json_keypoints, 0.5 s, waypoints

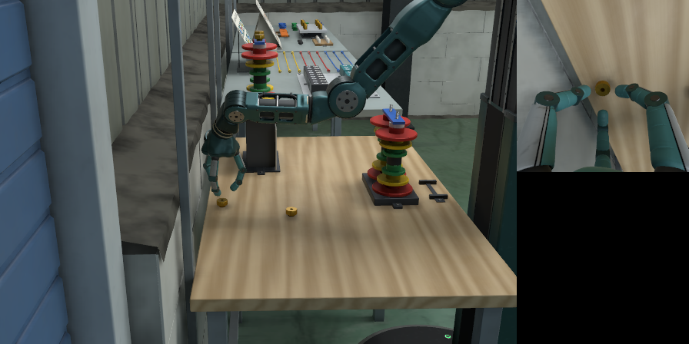R 611 -67 57, 0 0 -100, -68 73 0, 43, tips 0 -30 153, 26 15 153, -26 15 152. Base. Camera 492 1435 650, 1 -94 -35, -100 -1 -1
{"arm": {"points": [610.0, -67.1, 176.9, 632.2, -90.0, 57.0, 589.1, -43.5, 56.9], "thumb": [0.0, -30.1, 152.7], "index": [26.1, 15.1, 152.5], "middle": [-25.8, 14.9, 152.4]}, "base": [0.0, 0.0, 0.000]}

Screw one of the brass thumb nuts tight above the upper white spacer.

{"arm": {"points": [610.7, -67.2, 142.7, 628.9, -85.8, 22.7, 593.7, -47.9, 22.6], "thumb": [0.0, -23.1, 152.4], "index": [20.2, 12.0, 152.2], "middle": [-20.2, 12.0, 152.2]}}
